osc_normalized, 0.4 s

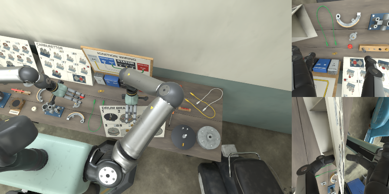R 400 -209 238, -41 -2 -91, -90 -17 41, 26, tips 0 -23 129, 23 102 129, 0 21 130, -23 102 129. L 413 203 254, 11 -13 -99, 13 99 -11, 126, tips 0 76 145, 23 -102 130, 0 -74 147, -23 -101 130. Base. Camera 115 -355 1208, 37 7 -93, 19 -98 0

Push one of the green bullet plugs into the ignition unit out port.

[0.000, 0.000, 0.000, 0.000, 0.000, 0.000, 0.58, 0.000, 0.000, 0.000, 0.000, 0.000, 0.000, 0.000, 0.000, 0.000, 0.000, 0.000, 0.000, 0.022, 0.045, -0.006, 0.068, -0.017, 0.147, -1.00, 0.000, 0.000, 0.000, 0.000, 0.000, 0.000, 0.000, 0.000, 0.000, 0.000, 0.000, 0.000, 0.000, 0.000, 0.000]
